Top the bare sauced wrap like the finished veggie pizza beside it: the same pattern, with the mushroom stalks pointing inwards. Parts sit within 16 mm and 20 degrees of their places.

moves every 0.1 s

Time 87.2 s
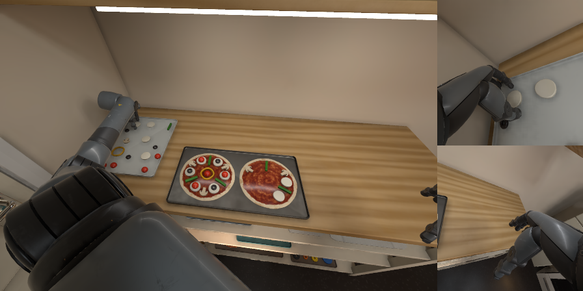C548 R611586281500600501571500570096t517487622i529606623m506607625r482607621e616550177 L390639418500600500526500403032t517487624i526421625m506456574r487460567e411590306 E538548

L500506500
hold
hold
hold
L499502499t500497500i500503500
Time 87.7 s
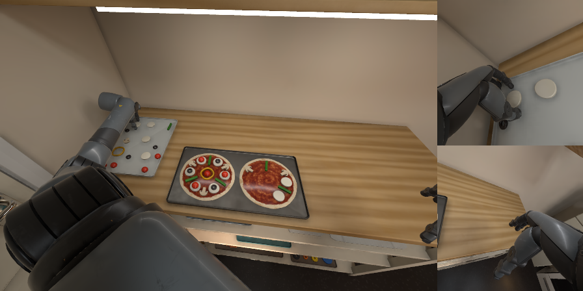C548 R611586281500600501571500570096t517487622i529606623m506607625r482607621e616550177 L390639418500600501526501403032t517487624i526421625m506456574r487460567e411591306 E538548

L498500499t500495500i500505500
L498501499
Lt500495500i500506500
Lt500496500i500506500
L500502499t500496500i500506500
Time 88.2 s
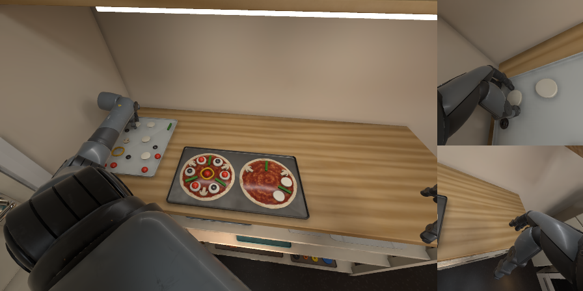C548 R611586281500600501571500570096t517487622i529606623m506607625r482607621e616550177 L389639418500600500526500403023t517481624i526427625m506456574r487460567e411591306 E538548

Lt500500499i500502500
Lt500496499i499505499m500500499r500500499
Lt500494499i499507498m500500497r500500497
hold
Lt501494499m500500497r500500497
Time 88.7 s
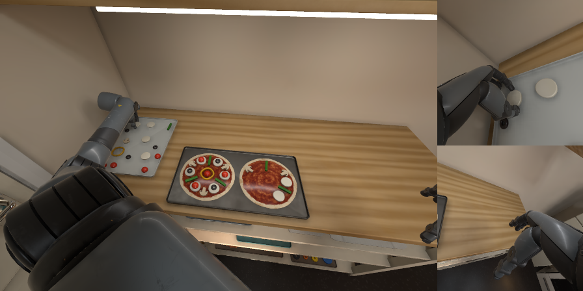C548 R611586281500600501571500570096t517487622i529606623m506607625r482607621e616550177 L389639418500600500526500403021t516480623i526428625m506456572r487460564e411591306 E538548

Lm500500497r500500497
L500501500m500500497r500500497
L500498500m500500497r500500497
L500494500
L499490500m500500498r500499498
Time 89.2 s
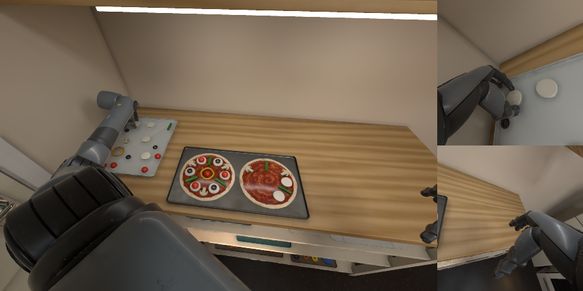C548 R611586281500600501571500570096t517487622i529606623m506607625r482607621e616550177 L389638418500600500526500403021t517480623i526428625m506456568r487460560e411590305 E538548

L501488499
L507486496500501500500
L515485494500503500500
L525487489500504500500
L536490485500504500500
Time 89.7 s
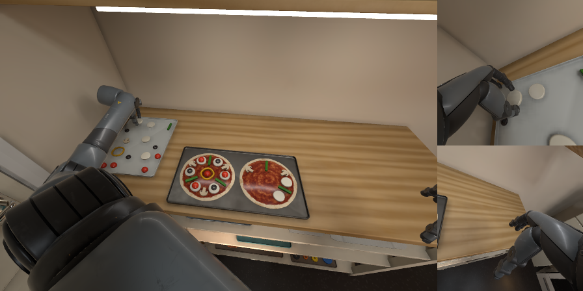C548 R611586281500600501571500570096t517487622i529606623m506607625r482607621e616550177 L398631414500600500522500402021t517480623i526428625m506456567r487459559e408591301 E538548

L546494481500505500500e496510480
L553496478500506499500e497510480
L557498476500506499500
L559499476500507500500
L561500476499507500500
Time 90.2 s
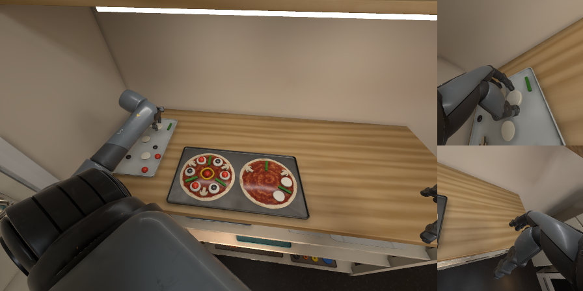C548 R611586281500600501571500570096t517487622i529606623m506607625r482607621e616550177 L428630402499600501510501401021t517480623i526428625m506456567r487459559e408597291 E538548

L562500475499507499500
L562500475500507499500
L561500475500507500500
L561499475500507500500e508507502
L561499476500507499500
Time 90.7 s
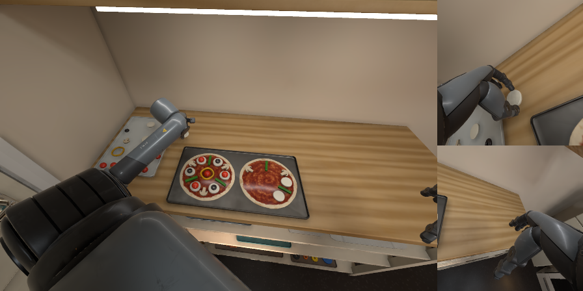C548 R611586281500600501571500570096t517487622i529606623m506607625r482607621e616550177 L461630388499600501498501400021t517480623i526428625m506456567r487459559e412603289 E538548

L560500476499507499500
L560500475499507500500
L561499475500507500500
L561499475500507499500
L561500475500507499500
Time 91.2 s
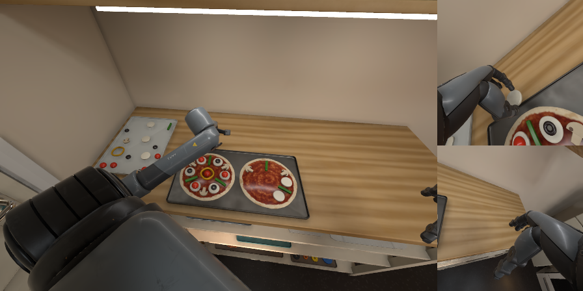C548 R611586281500600501571500570096t517487622i529606623m506607625r482607621e616550177 L495630374500600501485501401021t517480623i526428625m506456567r487459559e422608294 E538548

L561500475500507499500e527507516
L560499476499508500500
L560499476499508500500
L561500475500507499500
L560500475500507499500
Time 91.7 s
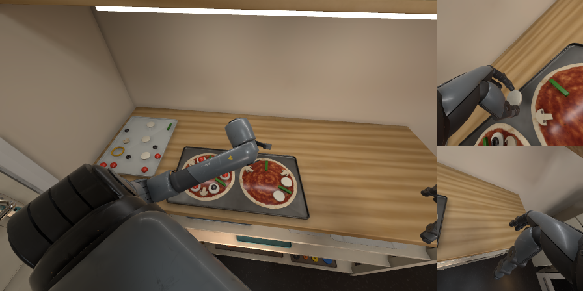C548 R611586281500600501571500570096t517487622i529606623m506607625r482607621e616550177 L528630361500600501472501404021t517480623i526428625m506456567r487459559e441612302 E538548

L556500476500506500500
L552502478500506500500
L544505482500505499500
L536507485500504499500e523498503
L525509489500504499500
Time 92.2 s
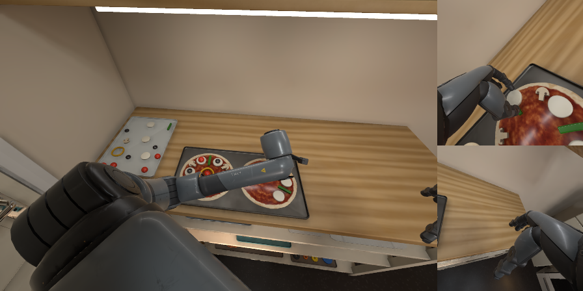C548 R611586281500600501571500570096t517487622i529606623m506607625r482607621e616550177 L553633351500600501463501407021t517480623i526428625m506456567r487459559e459613305 E538548

L517510493
L508509496500502500500
L503507499
L500504500
hold
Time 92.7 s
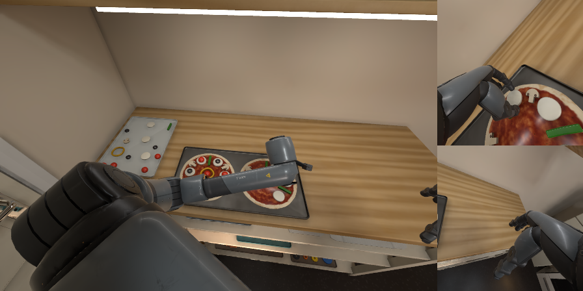C548 R611586281500600501571500570096t517487622i529606623m506607625r482607621e616550177 L556637349500600501460501408021t517480623i526428625m506456567r487459559e462613305 E538548

hold
hold
L500505500
L501510500
L501510500
L501507500
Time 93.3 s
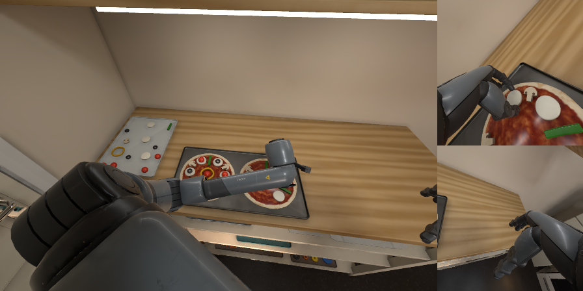C548 R611586281500600501571500570096t517487622i529606623m506607625r482607621e616550177 L556640349500600501460501408021t517480623i526428625m506456567r487459559e461613304 E538548

L500504500
hold
hold
R500500500 L500500500t501498500i500503500
Lt500501500i500501500
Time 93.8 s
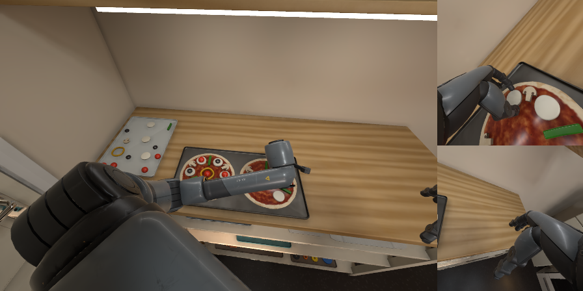C548 R611586281500600501571500570096t517487622i529606623m506607625r482607621e616550177 L556640349500600501461501408021t517480623i526428625m506456567r487459559e461614304 E538548

L500499500i500499500
L500498500t500502500i500498500
L500496500t500502500i500497500
L500493500t500503500i500497500
L499490500t500505500i500495500m500500503r500501503
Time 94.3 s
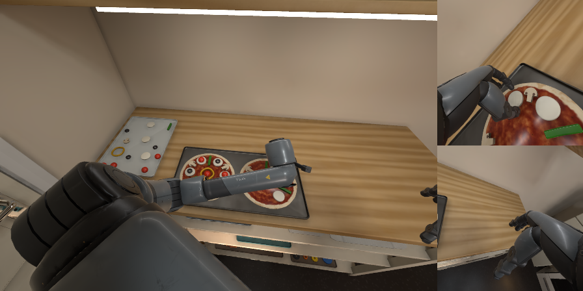C548 R611586281500600501571500570096t517487622i529606623m506607625r482607621e616550177 L556638349500600501461501408026t516483623i526425625m506456567r487459559e462613304 E538548

L499487500m500500505r500501505
L498487501m500500506r500501506
L496488502499499500500m500500505r500500505
L488490506499498500500i500499500
L479492511500497500500m500500502
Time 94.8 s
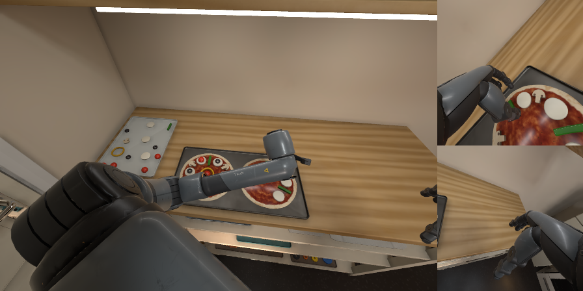C548 R611586281500600501571500570096t517487622i529606623m506607625r482607621e616550177 L552632351500600500462500407031t516486623i526421625m506457574r487460566e461613305 E538548

L469494515500497500500e477499502
L461495519500496500500e471498501
L453498522500495500500e466498496
L447500523500494500500e462498493
L442500524500494500500
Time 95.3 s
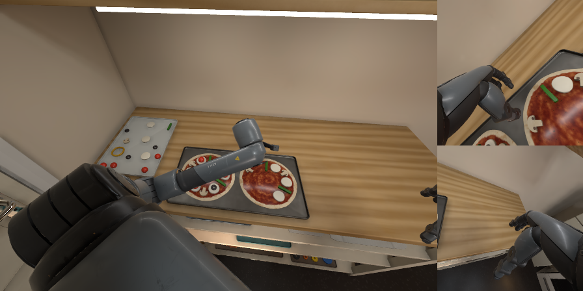C548 R611586281500600501571500570096t517487622i529606623m506607625r482607621e616550177 L528630362501600500471500404031t516487623i526421625m506457575r487460566e445612304 E538548

L440500524500494501500
L440500523500493501500
L439501522500493500500
L439501521500493500500
L438500520500493501500e468489483
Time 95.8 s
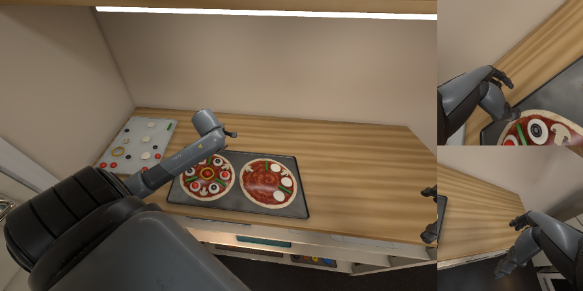C548 R611586281500600501571500570096t517487622i529606623m506607625r482607621e616550177 L495630374501600500483500401031t516487623i526421625m506457575r487460566e425609296 E538548

L437500519500494501500e470488483
L438501518500494500500e474489482
L438501516500493500500
L437500515500493501500
L437500514500493501500
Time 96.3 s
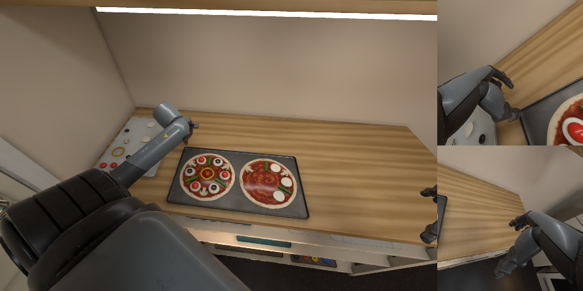C548 R611586281500600501571500570096t517487622i529606623m506607625r482607621e616550177 L460630384501600500495500400031t516487623i526421625m506457575r487460566e411603286 E538548

L437501513500493501500
L436501511500494501500
L437501510501494500500
L441501509501494500500
L446502507500494501500
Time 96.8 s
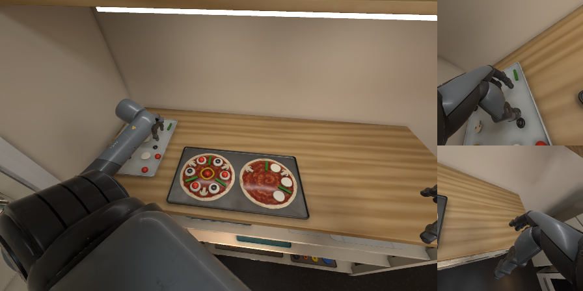C548 R611586281500600501571500570096t517487622i529606623m506607625r482607621e616550177 L427630390501600500506500400031t516487623i526421625m506457575r487460566e405599279 E538548

L454503505500495501500e491492496
L463504504500496500500
L471505503500497500500
L479506502500498500500
L489507500500498501500
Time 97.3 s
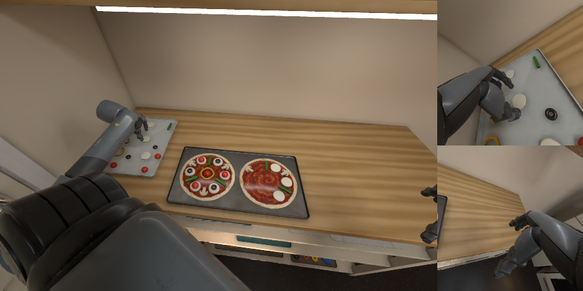C548 R611586281500600501571500570096t517487622i529606623m506607625r482607621e616550177 L410633391501600500512500401031t516487623i526421625m506457575r487460566e402596278 E538548

L496506500
hold
hold
L501500500
hold
L501501500
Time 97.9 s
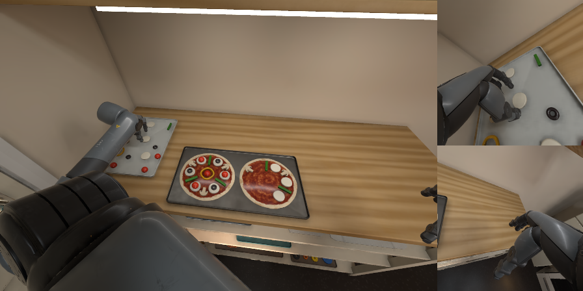C548 R611586281500600501571500570096t517487622i529606623m506607625r482607621e616550177 L409634391500600500513500401031t516487623i526421625m506457575r487460566e402596278 E538548

L502505500
L502510501
L502512501
L501511501
L500508500
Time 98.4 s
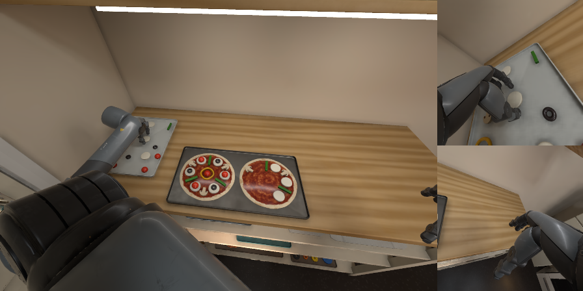C548 R611586281500600501571500570096t517487622i529606623m506607625r482607621e616550177 L410639392500600500513500401031t516487623i526421625m506457575r487460566e403598278 E538548

L500506499
hold
hold
hold
Lt501497500i500503500
Lt500495500i499505500
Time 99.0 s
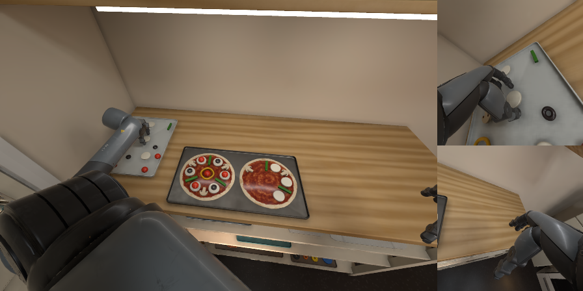C548 R611586281500600501571500570096t517487622i529606623m506607625r482607621e616550177 L410640392500600501513501401030t517485623i526421625m506457575r487460566e404598277 E538548

hold
Lt500496500i500505500
Lt500496500i499505500
L499502500
Lt500497500i499505500
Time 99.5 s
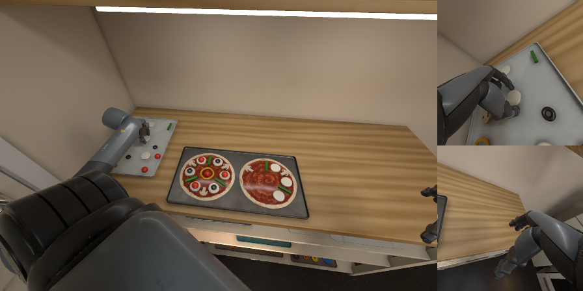C548 R611586281500600501571500570096t517487622i529606623m506607625r482607621e616550177 L410640392500600501513501401023t517480623i526426625m506457575r487460566e404598278 E538548

Lt500497500i499505500
Lt501500500i500502500
Lt501496500i500505499m500500498r500500499
Li500506499m500500497r500500497
Lt500494499i499507499
Lt500494499m500500497r500500497
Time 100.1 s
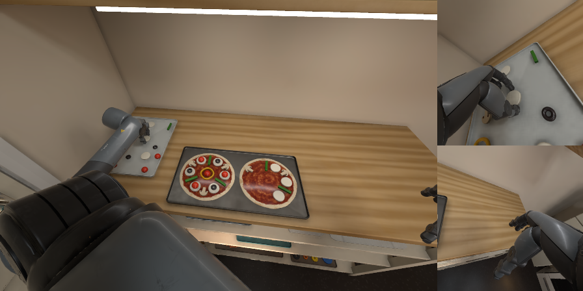C548 R611586281500600501571500570096t517487622i529606623m506607625r482607621e616550177 L410640392500600501513501401021t517479624i526428625m506456572r487460564e404598278 E538548

Lt500494499m500500497r500500497
Lm500500497
Lm500500497r500500497
hold
hold
L499499499m500499498r500499499
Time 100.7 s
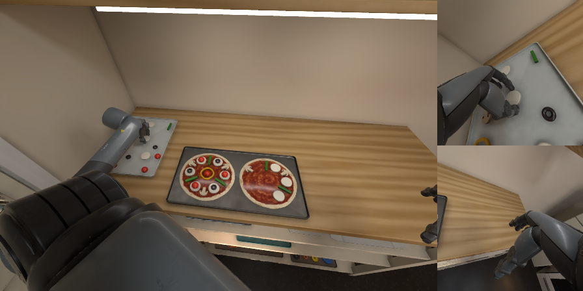C548 R611586281500600501571500570096t517487622i529606623m506607625r482607621e616550177 L410640392500600501513501401020t516478623i526428625m506456567r487460559e404598278 E538548

L499495499
L499491500t501495499
L501489500t501496499i500504499m500500501r500499501
L508486499
L516484498t501496500m500501502r500500502
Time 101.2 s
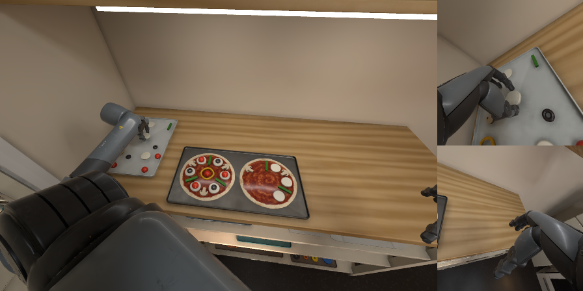C548 R611586281500600501571500570096t517487622i529606623m506607625r482607621e616550177 L412634391500600500513500401021t516479623i526428625m506456567r487458560e403597278 E538548

L527486497
L538489496
L549493494
L557496492
L561498489e512508509
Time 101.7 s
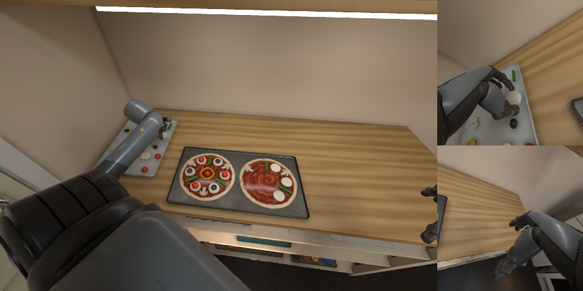C548 R611586281500600501571500570096t517487622i529606623m506607625r482607621e616550177 L437630388500600500513500401020t516479624i526428625m506456568r487459561e407601280 E538548

L563498488500501500500e513508511
L564499486t501494499e517511513
L564500485t501493499i499505499r500500499e520513515
L564500484i499506499m500499499e522512516
L563499482500501499500r500500498e524511517
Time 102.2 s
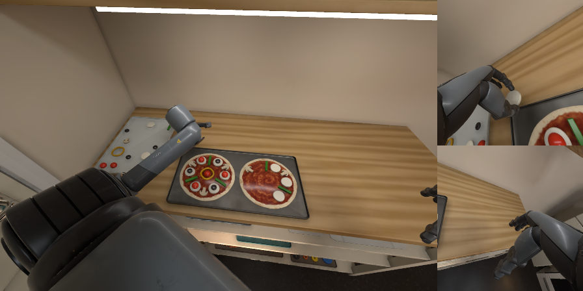C548 R611586281500600501571500570096t517487622i529606623m506607625r482607621e616550177 L472630380500600501513501401020t516479624i526428625m506456567r487459560e417607288 E538548

L562499480m500499498
L562500479m500500499
L562499478
L561499476
L560500474e537508513
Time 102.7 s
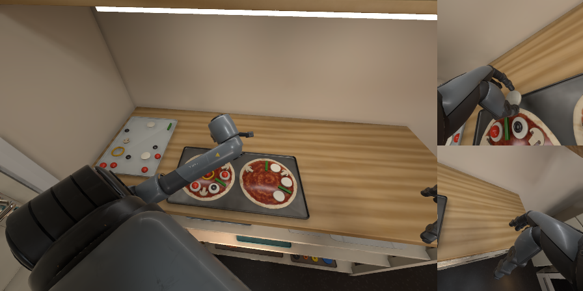C548 R611586281500600501571500570096t517487622i529606623m506607625r482607621e616550177 L506630367500600501512501401020t516479624i526429625m506456566r487459559e435613296 E538548

L558500473e539506512
L554501474e539505508
L550502475
L542504478500501499500
L534507482
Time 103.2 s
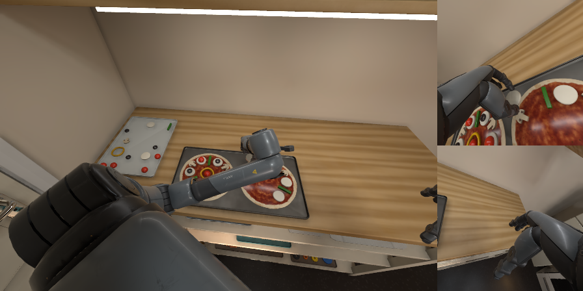C548 R611586281500600501571500570096t517487622i529606623m506607625r482607621e616550177 L533632354500600501512501401020t516479624i526429625m506456566r487459559e455616300 E538548

L524510486
L516510491i500505499
L508509495t502495499
L503507498i500504499m500500501r500500501
Lm500500502
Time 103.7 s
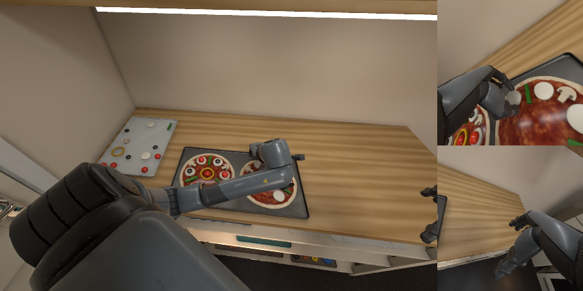C548 R611586281500600501571500570096t517487622i529606623m506607625r482607621e616550177 L539636350500600501512501401020t517479624i526428625m506456567r487459559e460616299 E538548

Li500504500r500500502
Lt500496500
hold
L499501501
L499505501
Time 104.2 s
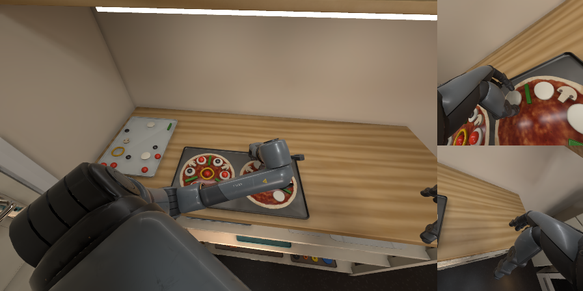C548 R611586281500600501571500570096t517487622i529606623m506607625r482607621e616550177 L539637351501600501511501401021t516479624i526428625m506456568r487459561e460616299 E538548

L499510502
L499510501
L500508500
hold
L500502500
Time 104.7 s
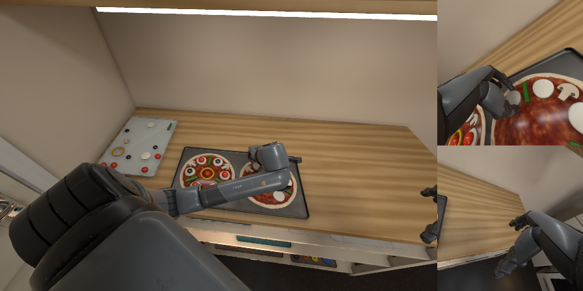C548 R611586281500600501571500570096t517487622i529606623m506607625r482607621e616550177 L539640351501600501512501401021t516479624i526428625m506456568r487459561e459617298 E538548

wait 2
L500501500t501498500i500502500
Lt500499500i500500501
L500500500t500501500i500499500
L500499500t500502500i500498500
L500497500t500503500i500497499
L500494500t500503500i500497500e501498505
L500490500t500506500i500495500m500500503r500501502
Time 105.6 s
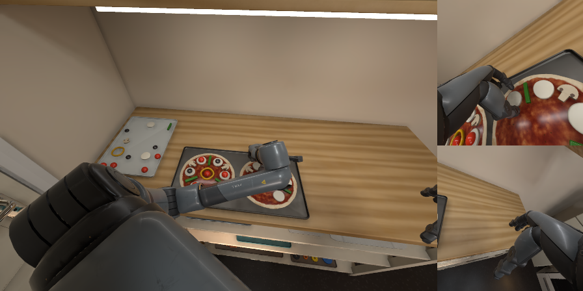C548 R611586281500600501571500570096t517487622i529606623m506607625r482607621e616550177 L539638351501600501511501401026t516482624i526424625m506456568r487459561e459616298 E538548

L499486500t500504500m500501504r500501504
L500483500i500498500m500501505r500501504
L500481500t501500500m500500504r500500503
L500481500r500500502
L500484500
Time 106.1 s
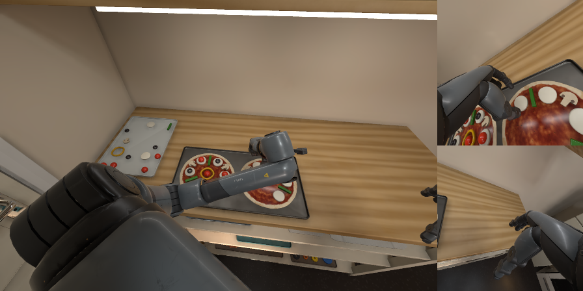C548 R611586281500600501571500570096t517487622i529606623m506607625r482607621e616550177 L539629351501600501511501401030t517485624i526422626m506456574r487460566e461615300 E538548

L500491500r500500501
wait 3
Lt500501500i500499500
Lt500507501i501492501
Lt500516500i502482500
Lt500521499i502478499
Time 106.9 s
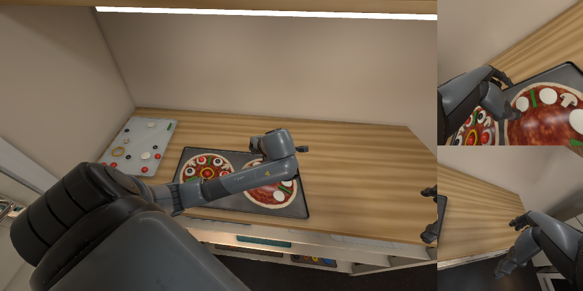C548 R611586281500600501571500570096t517487622i529606623m506607625r482607621e616550177 L539627351501600501512501401041t517492625i527413626m506456574r487460566e462615301 E538548

Lt500521497i502481497
hold
hold
hold
Li500498499
hold
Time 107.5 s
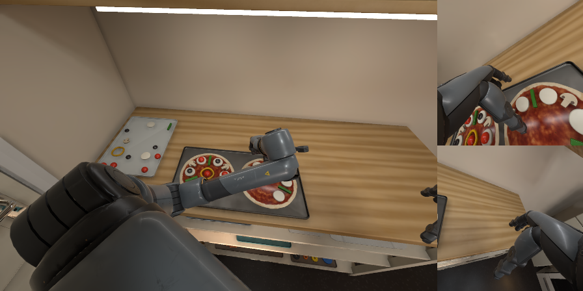C548 R611586281500600501571500570096t517487622i529606623m506607625r482607621e616550177 L539627351501600501512501401069t517513622i529398625m506456574r487460566e462615301 E538548

L498500501t500491502i500502501
L494500503t500485502i499507500
L489500506t500483498i499510500
L482501509t500488494i499510498
L474502512500499501500t500489488i499510492e479499501
